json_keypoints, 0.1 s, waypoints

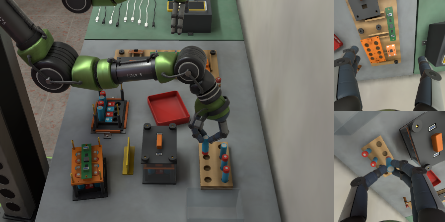R 660 -205 147, -6 2 -100, -96 26 6, 8, tips 0 -13 144, 12 11 146, -12 12 146. L 502 335 173, 0 0 -100, 9 100 0, 126, tips 0 75 145, 12 -74 147, -12 -74 147. Base. Camera 705 -1015 1004, -14 71 -69, 98 19 0
{"right": {"points": [667.4, -207.2, 266.4, 673.3, -208.7, 145.7, 646.6, -201.6, 147.5], "thumb": [0.0, -13.1, 144.4], "index": [11.5, 11.3, 146.2], "middle": [-11.5, 12.0, 146.2]}, "left": {"points": [501.9, 335.2, 293.2, 508.1, 407.8, 173.1, 495.5, 262.2, 173.3], "thumb": [0.0, 75.2, 145.4], "index": [11.5, -74.1, 146.5], "middle": [-11.5, -74.1, 146.5]}, "base": [0.0, 0.0, 0.000]}

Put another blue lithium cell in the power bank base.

{"right": {"points": [615.6, -184.4, 313.6, 617.4, -183.9, 193.2, 598.1, -178.8, 194.6], "thumb": [0.0, -2.0, 139.7], "index": [11.5, 2.6, 142.1], "middle": [-11.5, 2.9, 142.3]}, "left": {"points": [501.2, 335.3, 293.3, 507.6, 407.7, 173.1, 495.7, 262.1, 173.6]}, "base": [-0.7, 0.0, 0.000]}
